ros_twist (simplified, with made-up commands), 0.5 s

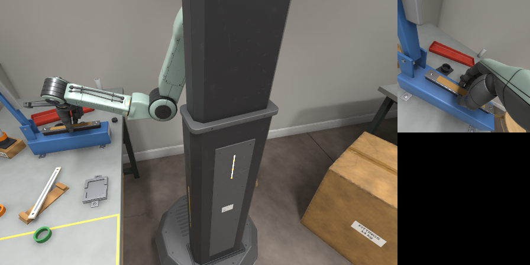R 302 500 900, 2 12 -99, 99 -12 0, 23, tips 19 34 149, 31 76 150, 8 76 150, -13 48 79. Base. Camera -605 271 1508, 72 -27 -65, -35 -94 0

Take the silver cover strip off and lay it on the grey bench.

twist: {linear: {x: 0.001, y: 0.001, z: 0.027}, angular: {x: 0.00, y: 0.00, z: 0.00}}
gripper: {position: 0.006}
thumb: {thumb_x: 0.002, thumb_y: 0.019, thumb_z: -0.007}
index: {index_x: -0.001, index_y: -0.011, index_z: -0.005}
middle: {middle_x: -0.002, middle_y: -0.010, middle_z: -0.005}
ring: {ring_x: 0.000, ring_y: 0.000, ring_z: -0.010}
cmd_vel: {linear: {x: 0.000, y: 0.000}, angular: {z: 0.000}}
